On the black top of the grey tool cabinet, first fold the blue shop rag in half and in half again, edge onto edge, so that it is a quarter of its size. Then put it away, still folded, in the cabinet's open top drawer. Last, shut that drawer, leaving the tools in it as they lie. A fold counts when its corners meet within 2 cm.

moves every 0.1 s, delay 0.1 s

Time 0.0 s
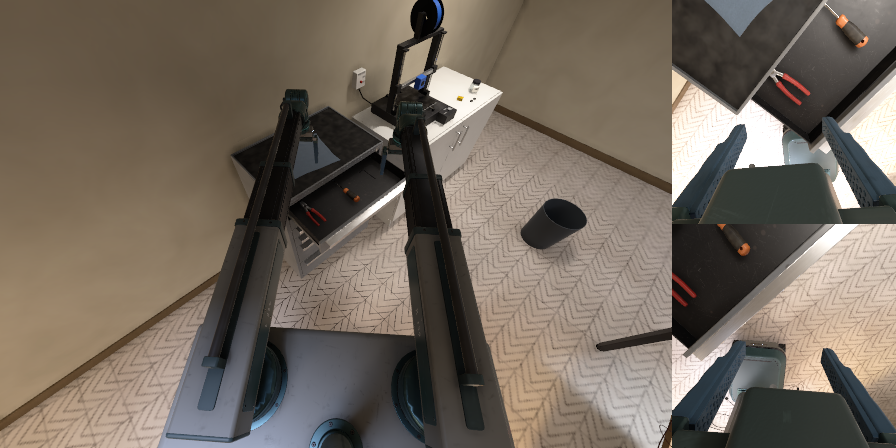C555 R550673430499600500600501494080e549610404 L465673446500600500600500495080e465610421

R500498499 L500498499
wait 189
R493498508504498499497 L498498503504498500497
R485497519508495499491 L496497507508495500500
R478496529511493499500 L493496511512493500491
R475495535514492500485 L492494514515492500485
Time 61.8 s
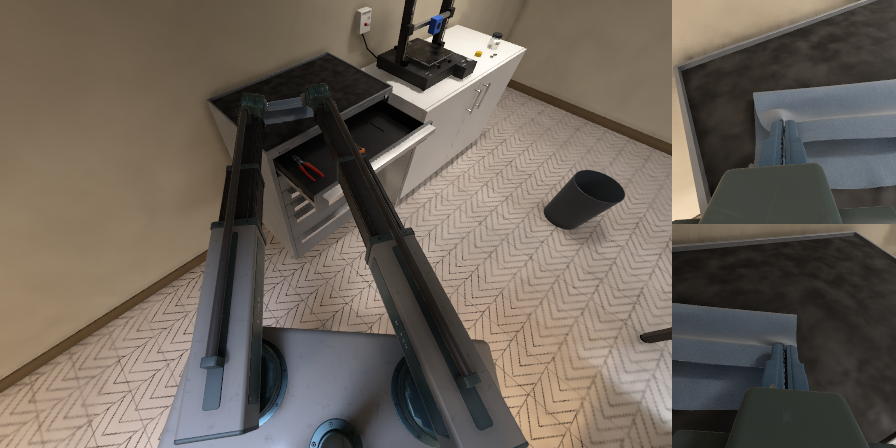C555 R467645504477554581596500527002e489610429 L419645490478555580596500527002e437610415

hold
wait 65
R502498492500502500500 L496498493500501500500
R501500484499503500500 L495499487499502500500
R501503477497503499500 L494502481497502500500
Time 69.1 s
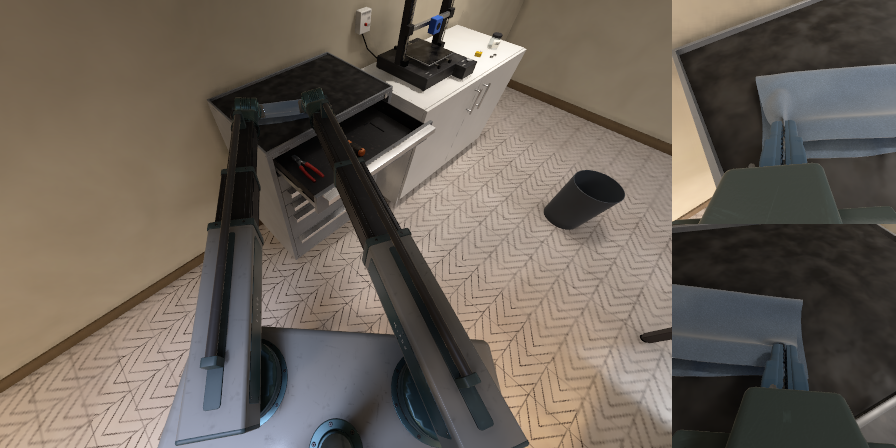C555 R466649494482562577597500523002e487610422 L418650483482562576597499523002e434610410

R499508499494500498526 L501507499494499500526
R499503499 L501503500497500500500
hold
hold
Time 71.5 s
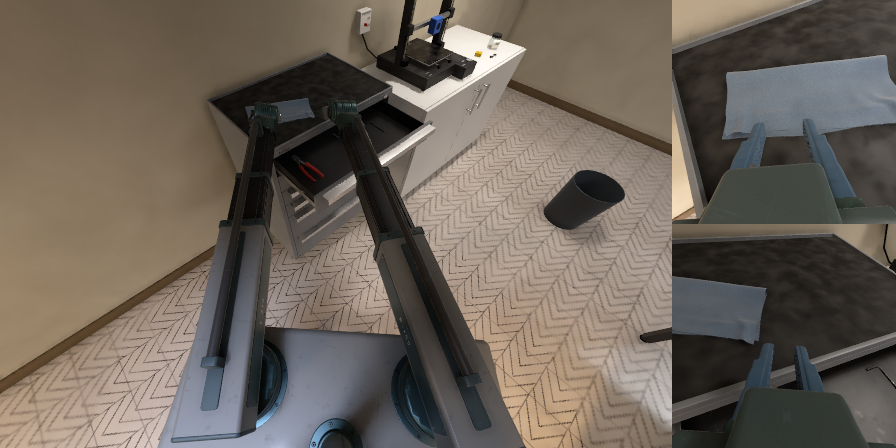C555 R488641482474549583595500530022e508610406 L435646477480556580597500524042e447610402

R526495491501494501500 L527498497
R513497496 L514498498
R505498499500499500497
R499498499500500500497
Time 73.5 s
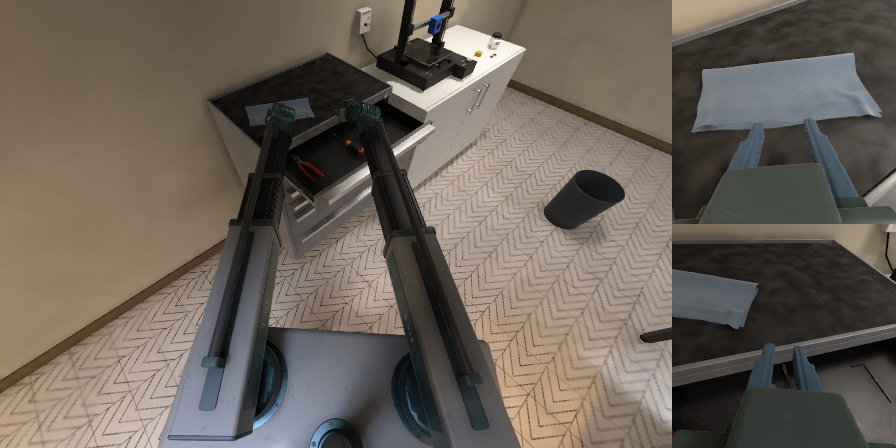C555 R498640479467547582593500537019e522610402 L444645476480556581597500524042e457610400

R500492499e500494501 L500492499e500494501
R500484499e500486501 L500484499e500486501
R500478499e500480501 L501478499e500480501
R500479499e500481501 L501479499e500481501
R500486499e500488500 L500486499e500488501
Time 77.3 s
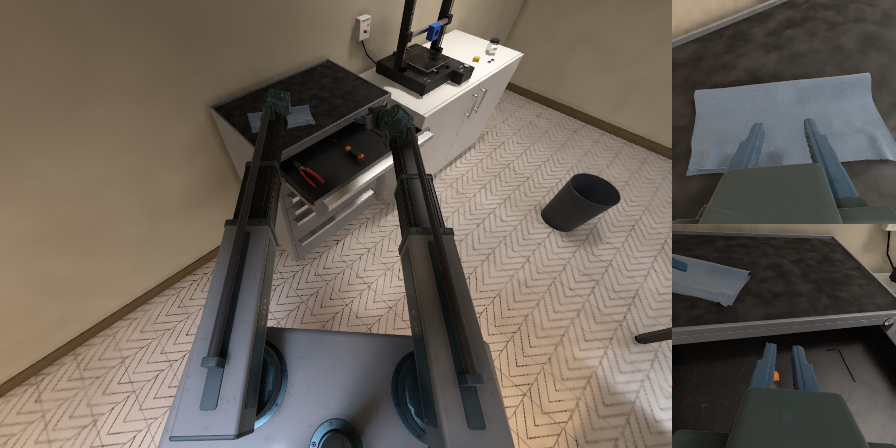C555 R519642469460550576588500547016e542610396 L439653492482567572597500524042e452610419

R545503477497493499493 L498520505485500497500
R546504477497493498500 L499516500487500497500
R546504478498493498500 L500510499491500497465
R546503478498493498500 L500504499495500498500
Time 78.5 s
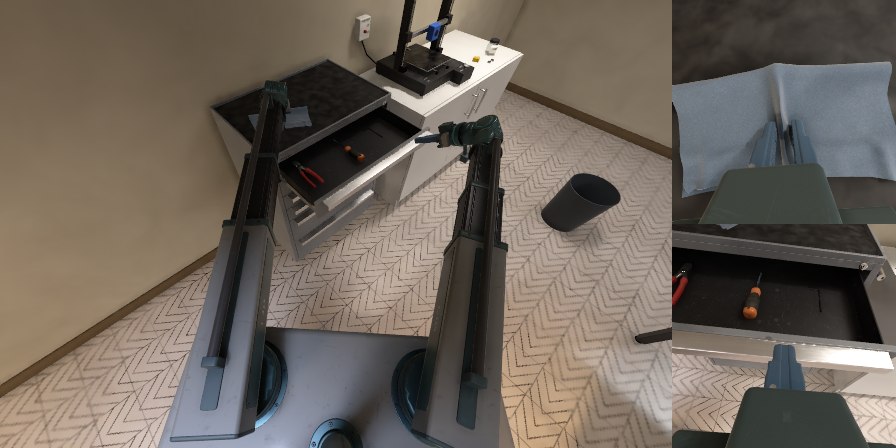C555 R567647447446559560574500567000e592610385 L438660495485579559597500524009e449610433

L500480498511500503495
R500498499500500500500 L500485498508500502500
hold
hold
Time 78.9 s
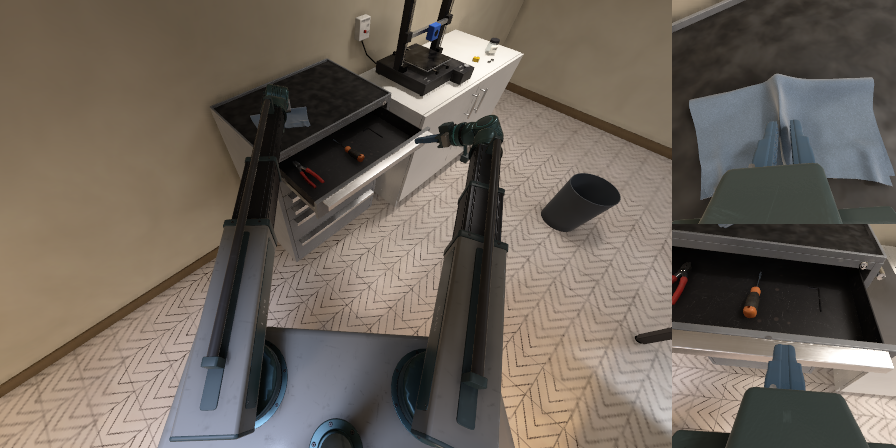C555 R568647447446559560574500567000e593610385 L438655495483571568597500524008e451610427

hold
hold
hold
L500498499
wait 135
L500498499500500500519
hold
hold
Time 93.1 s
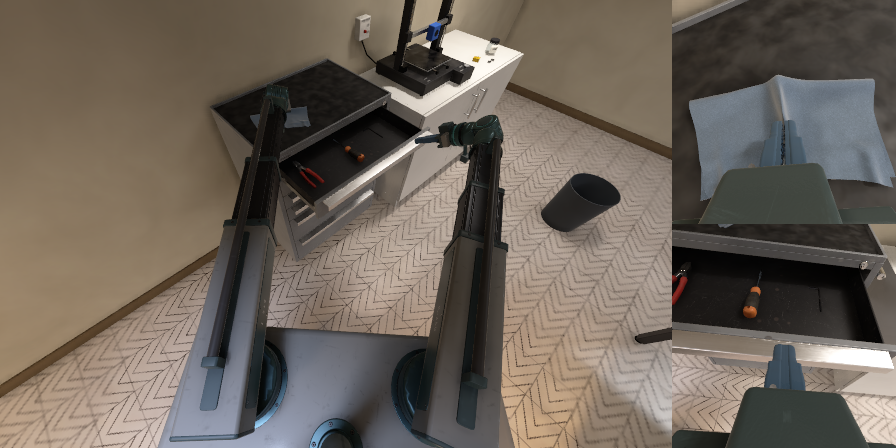C555 R568648447446559560574500567000e593610385 L438655495483571568597500524002e451610427

hold
hold
hold
hold
L500502499498500499500
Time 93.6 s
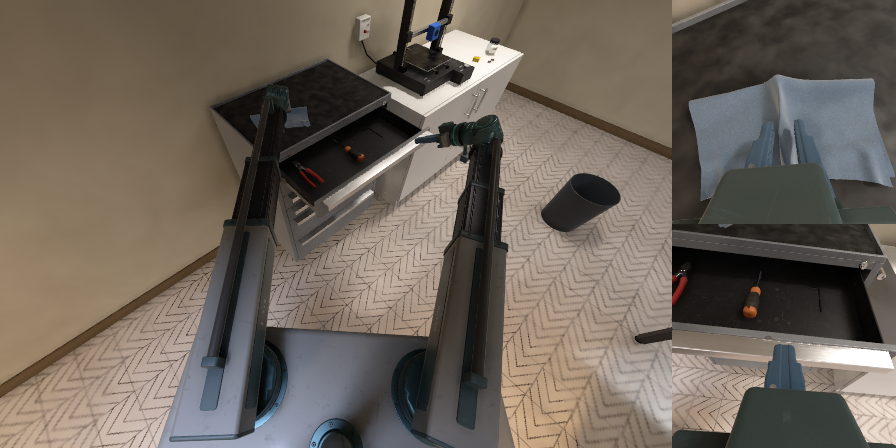C555 R568648447446559560574500567000e593610385 L439655495483571568597500524021e451610427

L501506500495500499500
L501507500494500499500
L501506499495500499500
L500503499497500499500
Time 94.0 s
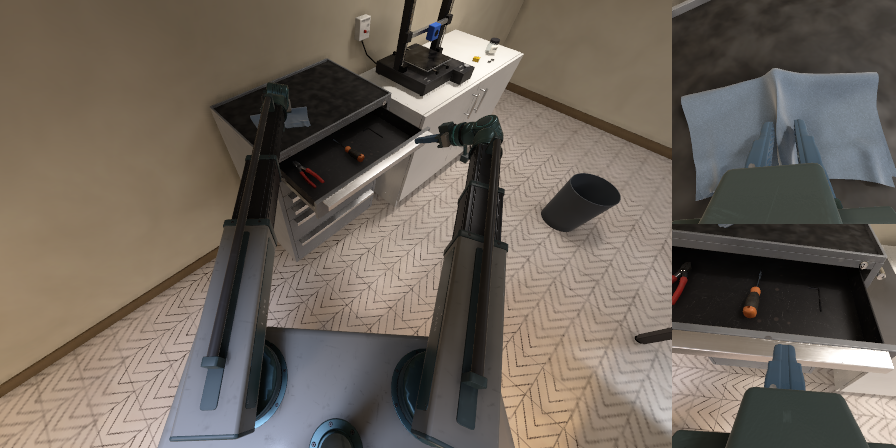C555 R568648447446559560574500567000e593610385 L439658495484576563597501524021e450610430

L499500499
hold
L500498499500500500486
L500498499
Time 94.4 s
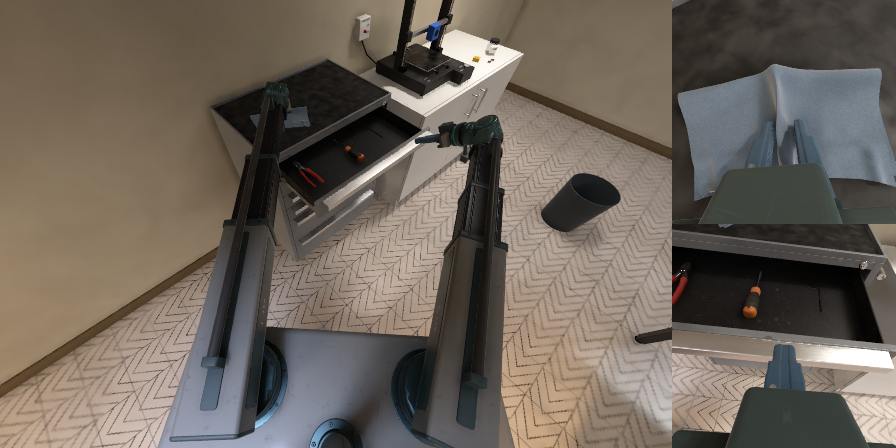C555 R568648447446559560574500567000e593610385 L439659495484577562597500524021e450610431

hold
hold
hold
hold
L500498499500500500495
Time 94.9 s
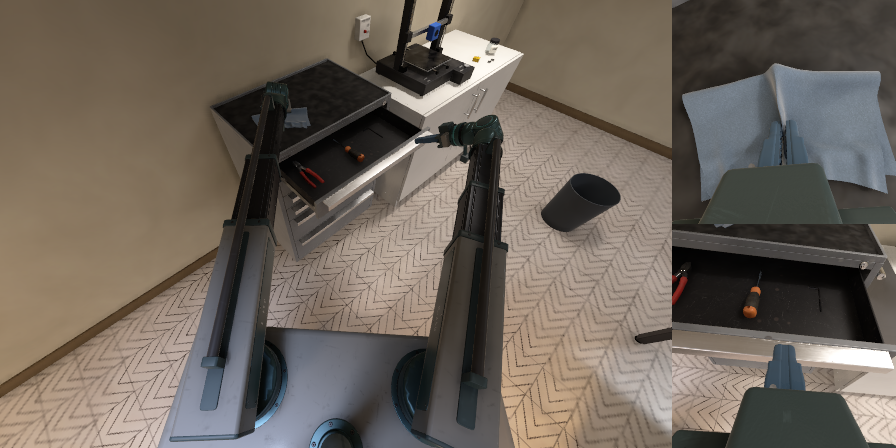C555 R568648447446559560574500567000e593610385 L439659495484577562597501524004e450610431

hold
hold
L500494499503500500500
L500490499506500501500
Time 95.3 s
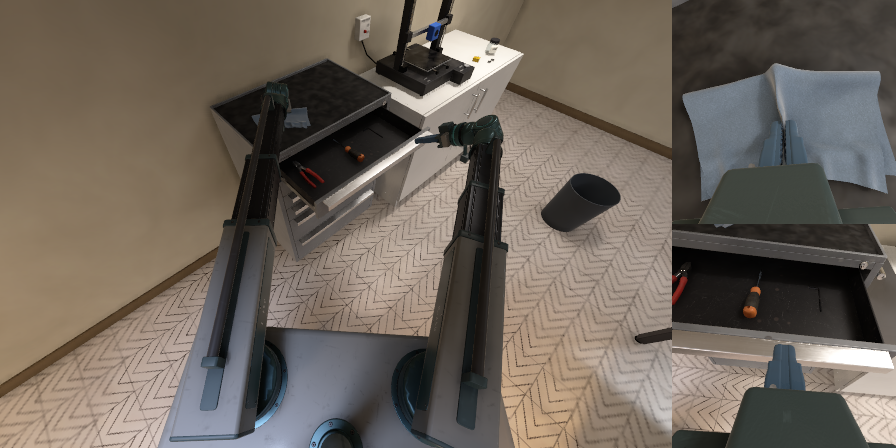C555 R568648447446559560574500567000e593610385 L439659495484577562597501524003e450610431

L500491499
hold
L500497500501500500500
hold
hold
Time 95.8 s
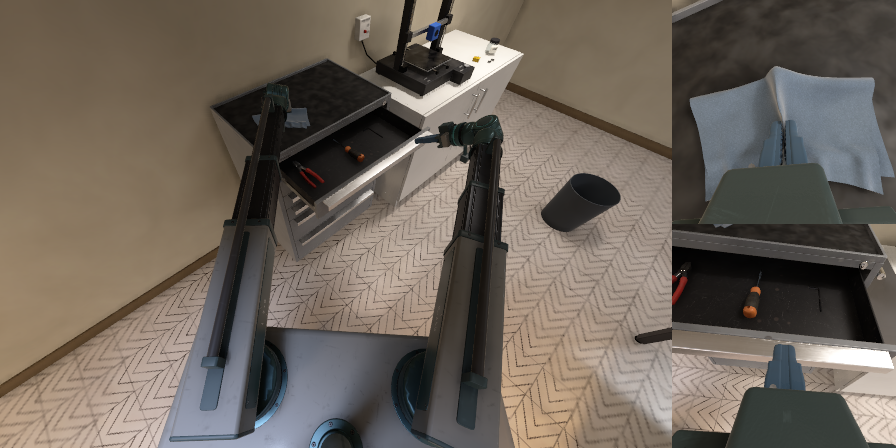C555 R568648447446559560574500567000e593610385 L439657495483574566597500524003e451610429

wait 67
L499497499499500505500
L499497499498499510500
L500495499497499514500
L499493499496499517500
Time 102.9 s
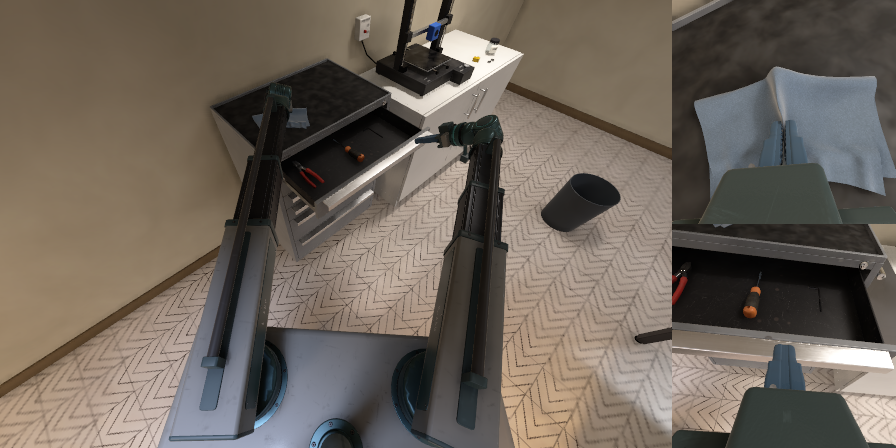C555 R568648447446559560574500567000e593610385 L439656495478573564597507524003e453610429

L498491499496499518500
L498490498495499518500
L497488498495500518500
L496487498494500518500
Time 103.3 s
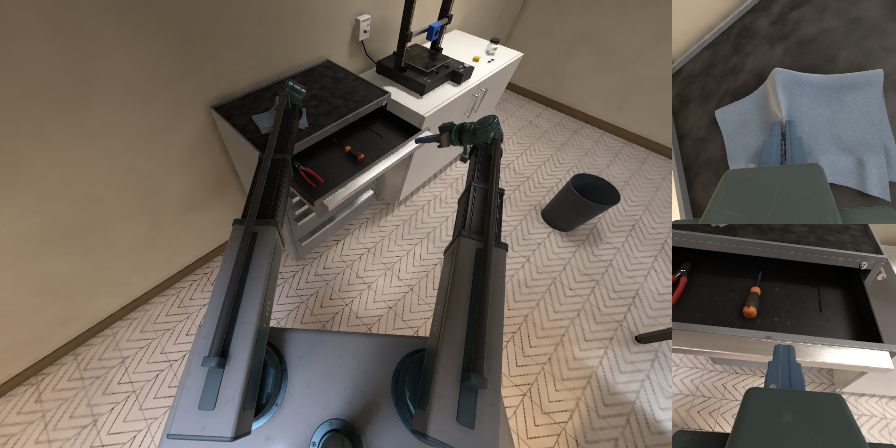C555 R568648447446559560574500567000e593610385 L438654495457569559590536524003e465610433

L496486498494500518500
L495484498494500518500
L492481497494500519500
L489478497495500519500
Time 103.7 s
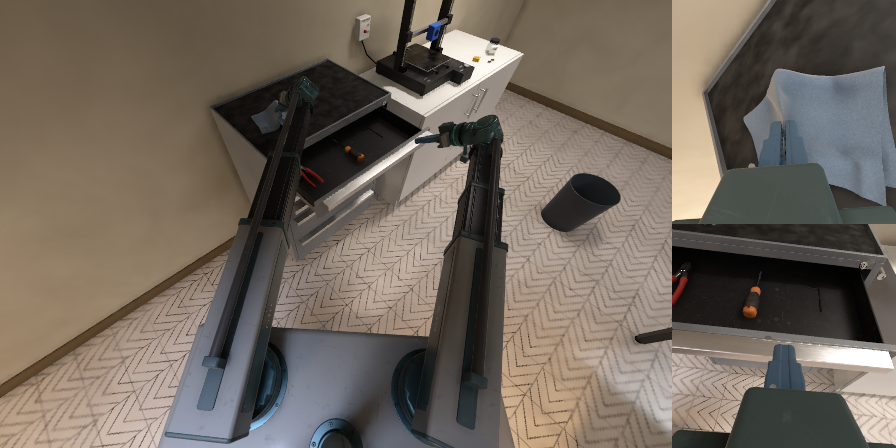C555 R568648447446559560574500567000e593610385 L436649494442561554579558519003e471610435

L485475496496500518500
L482473495497500518500
L479472494497500518500
L475471493496500519500
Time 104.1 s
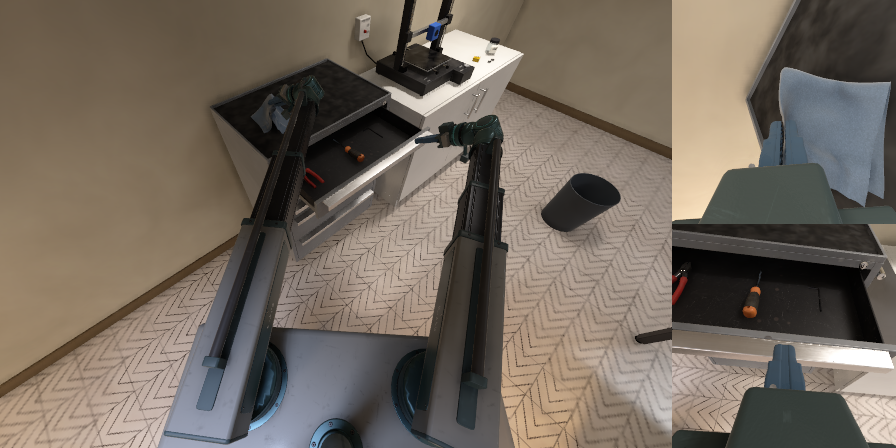C555 R568648447446559560574500567000e593610385 L431640493428547550561578515003e474610436

L470470492496500519500
L466470491496499518500
L469475492497499514500
L477482494498500509500
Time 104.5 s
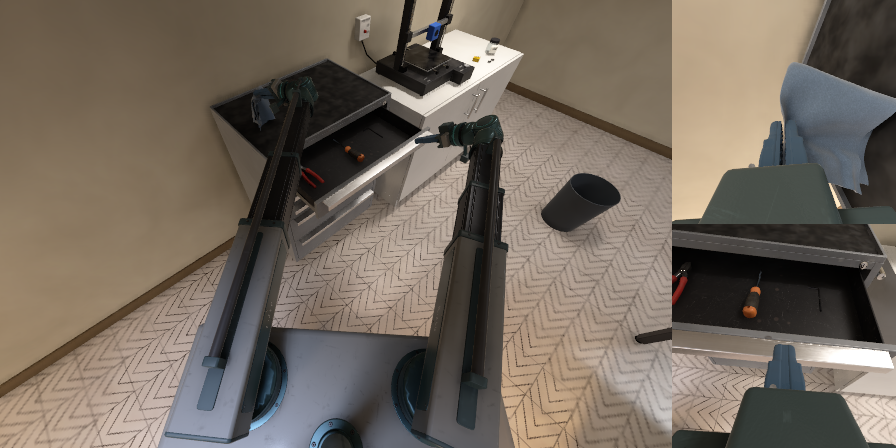C555 R568648447446559560574500567000e593610385 L418629490417530548538592509003e469610435

L487489496499500505500
hold
hold
hold
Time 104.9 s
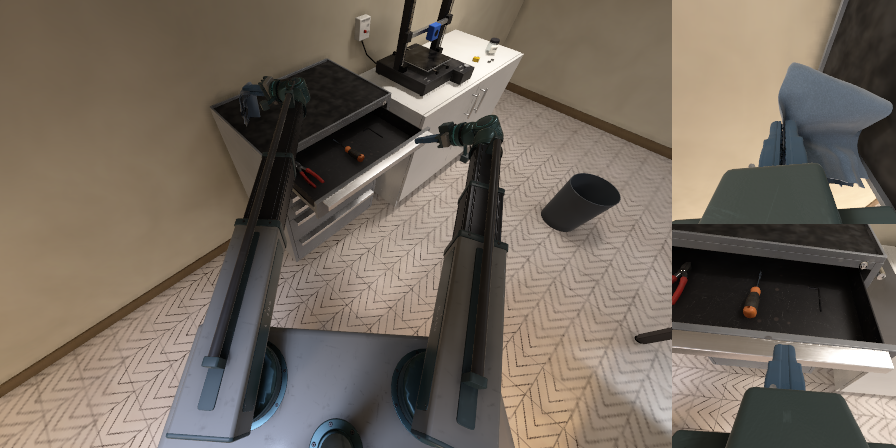C555 R568648447446559560574500567000e593610385 L412625488415523547530595507003e465610434

hold
hold
hold
L499497499
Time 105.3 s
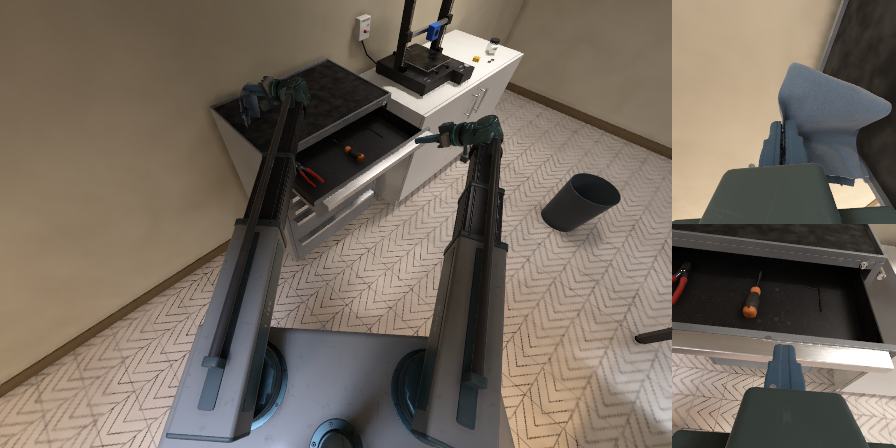C555 R568648447446559560574500567000e593610385 L412625488415523547530595508003e465610434

hold
hold
hold
hold
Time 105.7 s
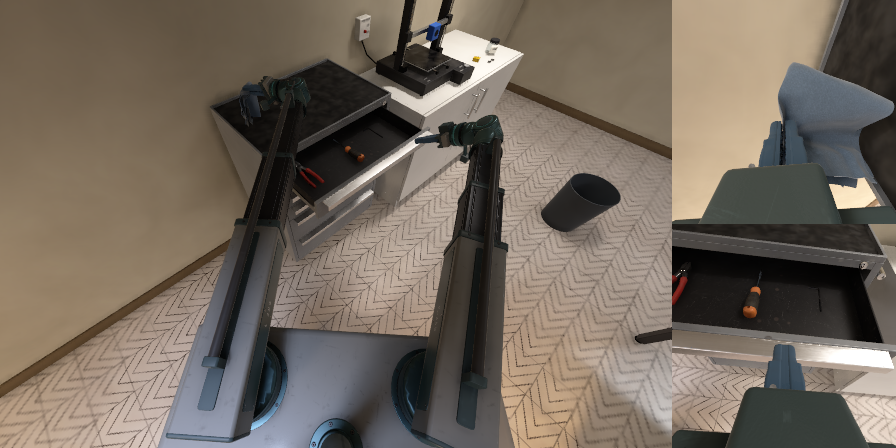C555 R568648447446559560574500567000e593610385 L412625489415523547530595508003e465610434

hold
hold
hold
hold
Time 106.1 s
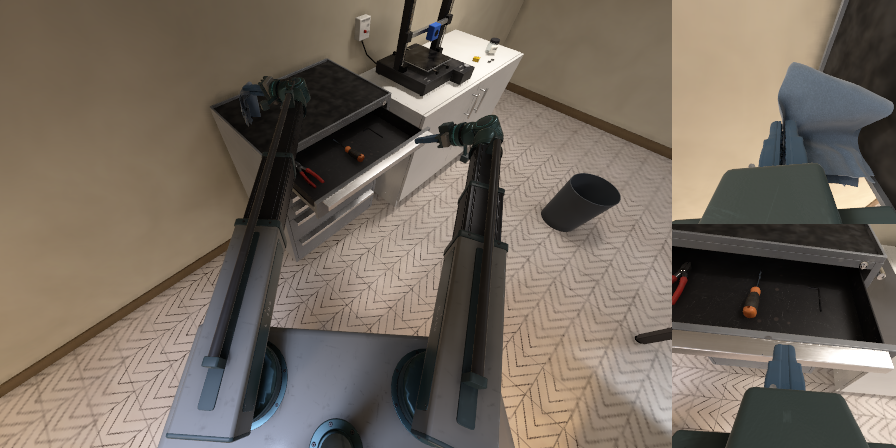C555 R568648447446559560574500567000e593610385 L412625489415523547530595508003e465610434

hold
hold
hold
hold
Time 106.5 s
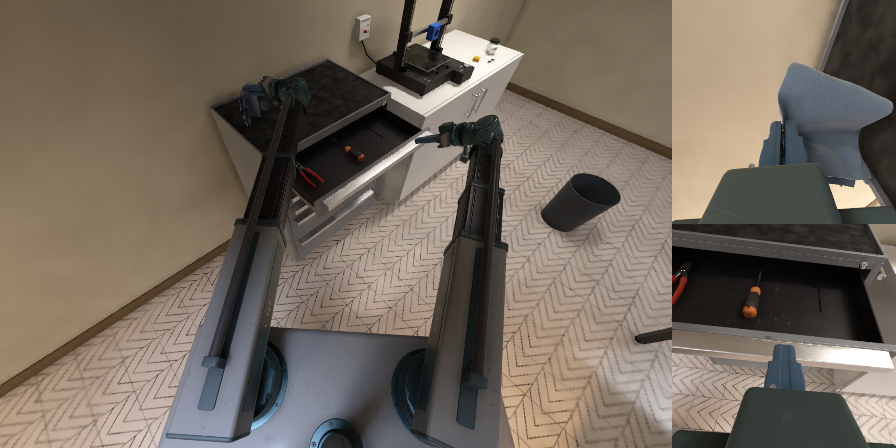C555 R568648447446559560574500567000e593610385 L412625489415523547530595508003e465610434

hold
hold
hold
hold
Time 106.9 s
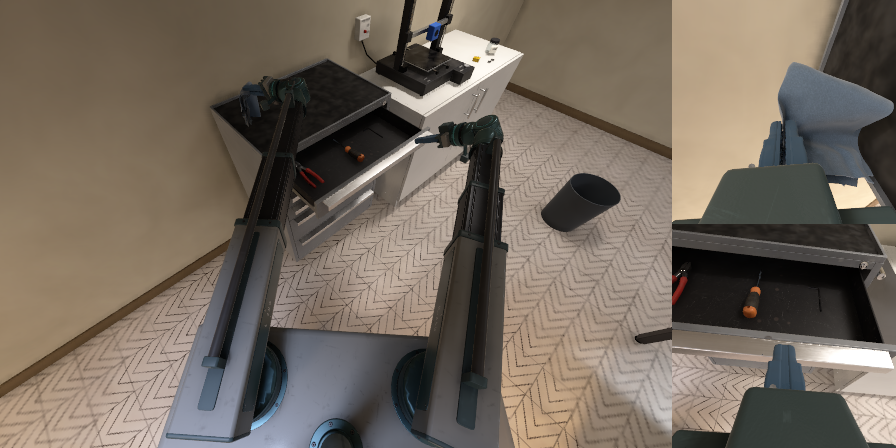C555 R568648447446559560574500567000e593610385 L412625489415523547530595508003e465610434

hold
hold
hold
hold
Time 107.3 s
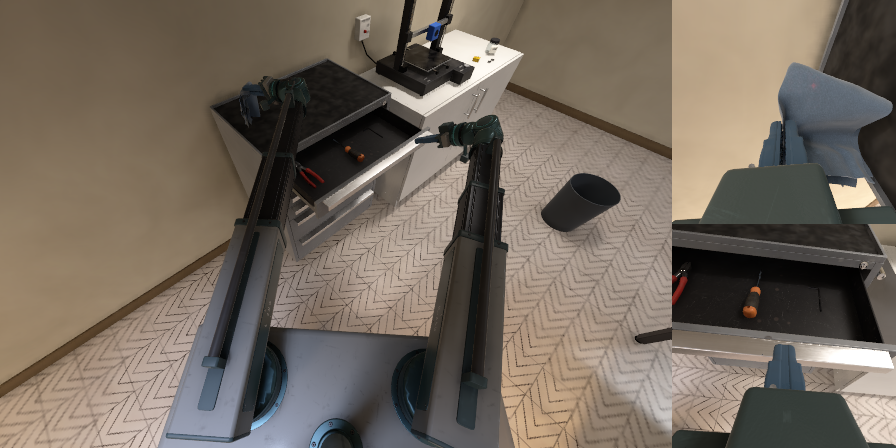C555 R568648447446559560574500567000e593610385 L412625489415523547530595508003e465610434

hold
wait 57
L505504500501500496500
L511511501502500492500
L520514503503500490500
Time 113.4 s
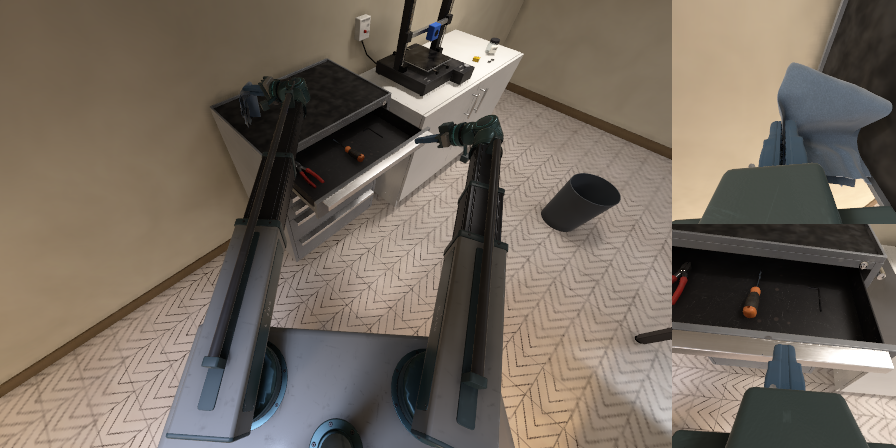C555 R568648447446559560574500567000e593610385 L413626489415525547532594508003e465610434

L526515505503500489500
L529513506502500490500
L531512507502500491500
L532514507502500489500
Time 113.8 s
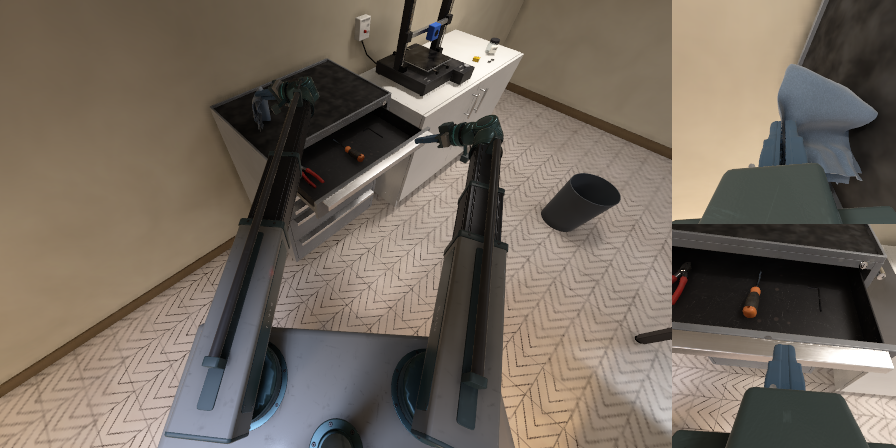C555 R568648447446559560574500567000e593610385 L423633491420535548546588512003e472610436

L532517506503500487500
L530519506504501485500
L527519505504501483500
L523518505505501483500
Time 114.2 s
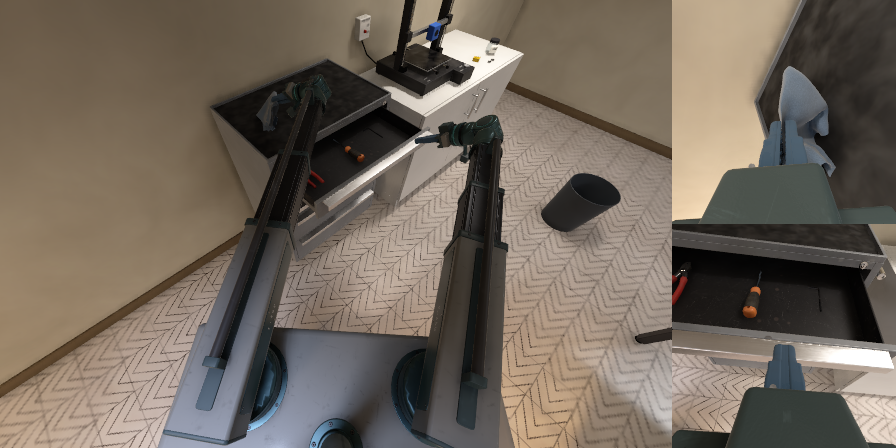C555 R567648447446559560574500567000e592610385 L436640494427547550560578515003e479610438

L520516504505501483500
L519516503504501483500
L518516503503500483500
L519516504500498484500
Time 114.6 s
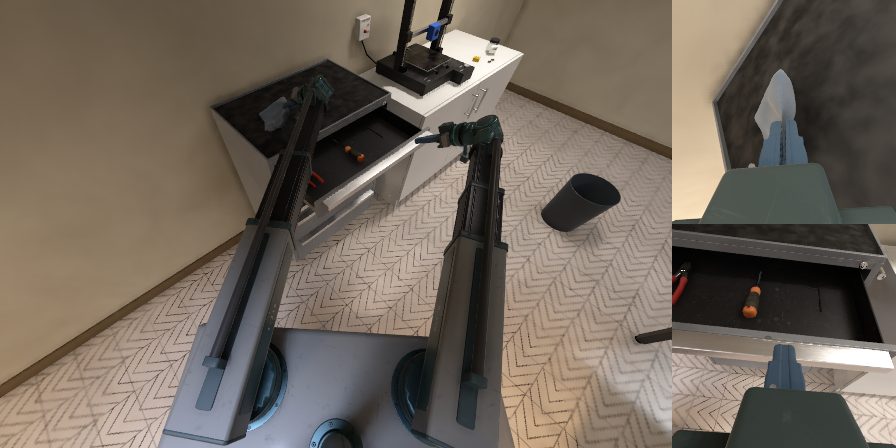C555 R568648447446559560574500567000e593610385 L447649497443561555580557520003e480610437

L519516504497497487500
L516513503496497490500
L511509501497498493500
R499498498 L506504500498499496500
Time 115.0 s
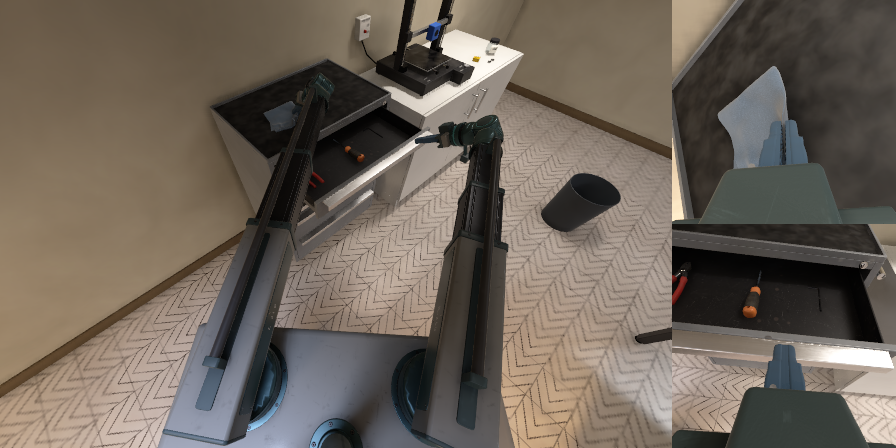C555 R568648447446559560574500567000e592610385 L454655499452571551587544522003e481610442

hold
hold
L499498499
hold
hold
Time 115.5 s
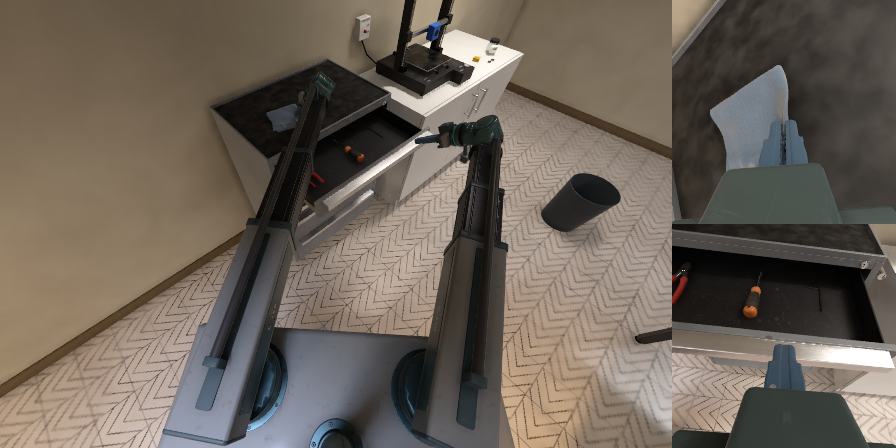C555 R567648447446559560574500567000e592610385 L455657499453573549588542522003e482610443

hold
L499498500
hold
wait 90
L502498495
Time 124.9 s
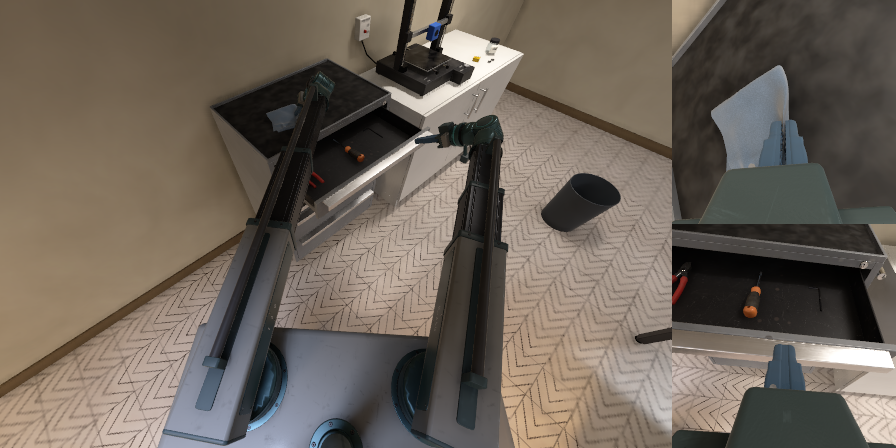C555 R567648447446559560574500567000e592610385 L455656499453573549588542522003e481610443

L505498491
L508498488
L508498487
L507498489
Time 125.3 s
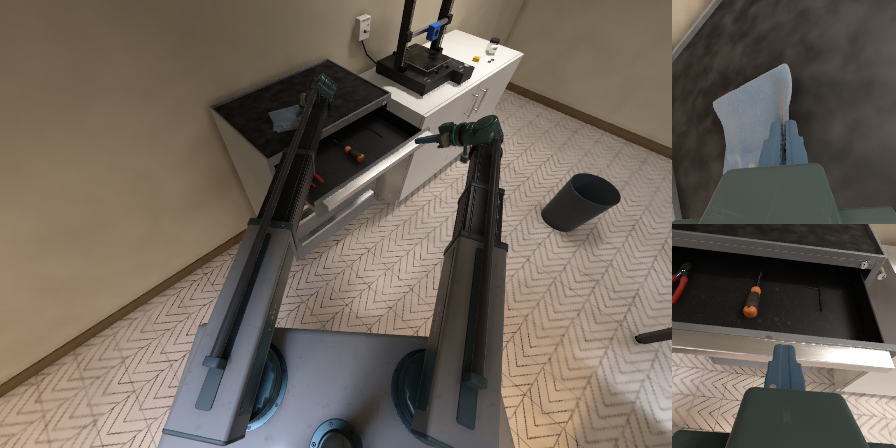C555 R567648447446559560574500567000e592610385 L458656496453573549588542522003e483610440

L505498491
hold
hold
L500498499
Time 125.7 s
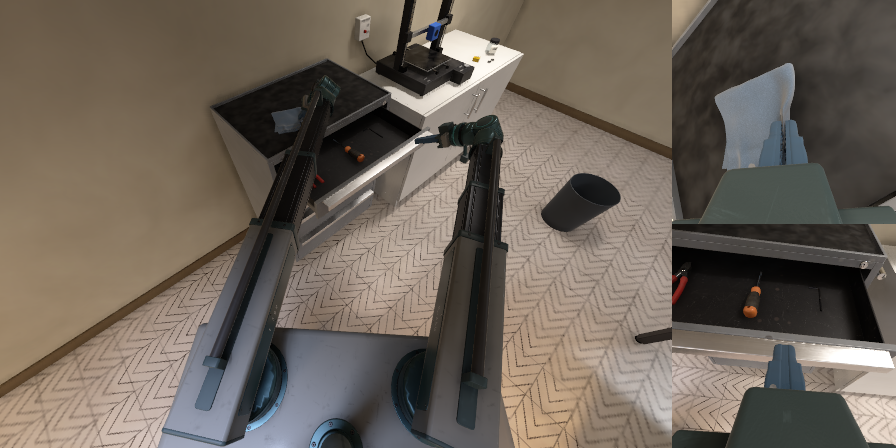C555 R567648447446559560574500567000e592610385 L459656493453573549588542522003e485610437

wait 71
L499498499500500499539
hold
hold
hold
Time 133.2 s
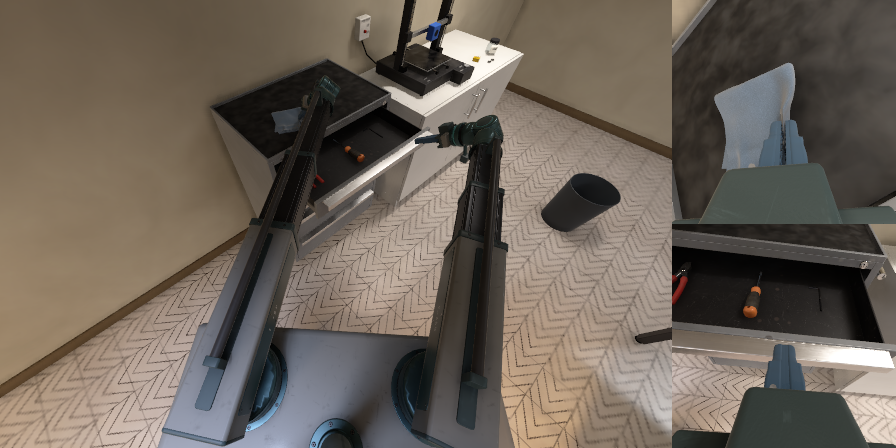C555 R567648447446559560574500567000e592610385 L459657493453573549588542522003e485610437

hold
hold
hold
L500496499504500497500
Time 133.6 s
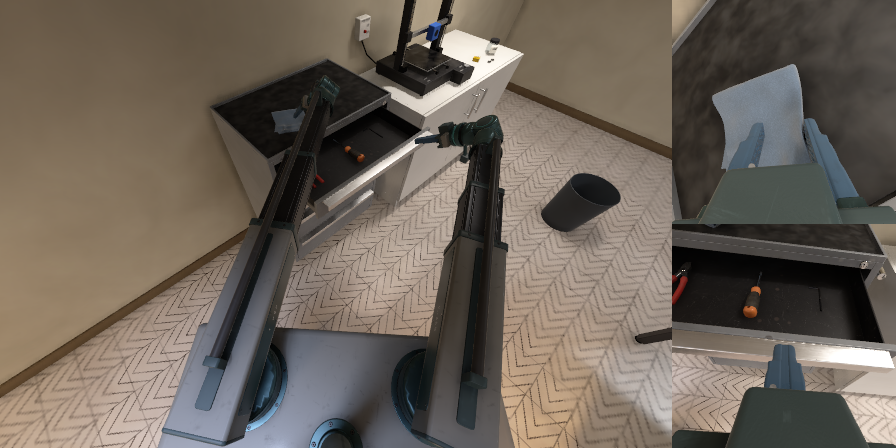C555 R567648447446559560574500567000e592610385 L459657493454573550588541522042e485610437

L500494499508500494500
L499493498511501491500
L499492498512502488500
L499491497513502487500
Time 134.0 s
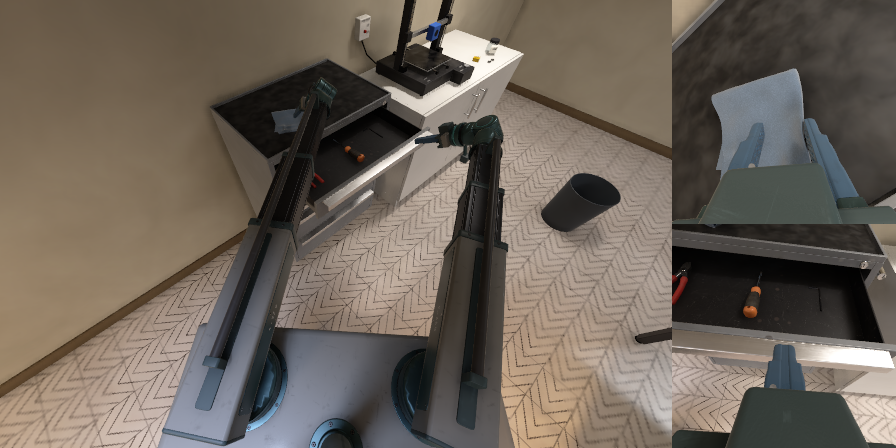C555 R567648447446559560574500567000e592610385 L459655493461571559592530525042e479610430

L500490496512503486500
L499488493512503486500
L496486489512503487494
L487486479509502492500
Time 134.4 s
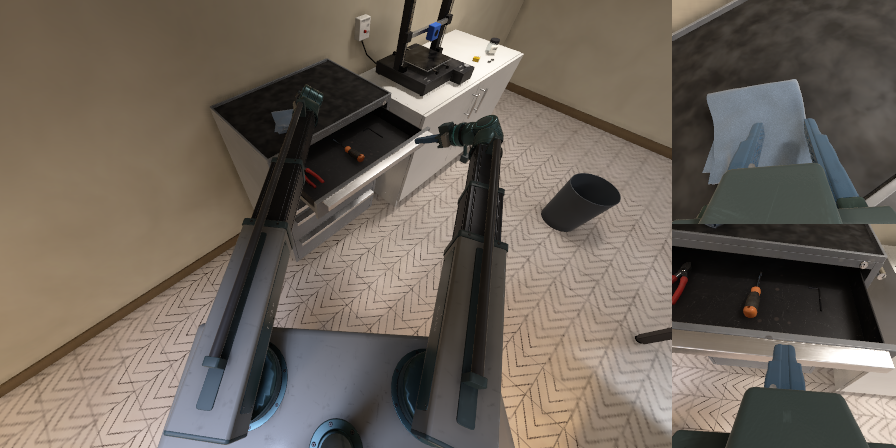C555 R567648447446559560574500567000e592610385 L459652491475566571596509525042e473610422

L476489471506501498488
L469495467502500500500
L468501470498500500484
L473505477496500499500
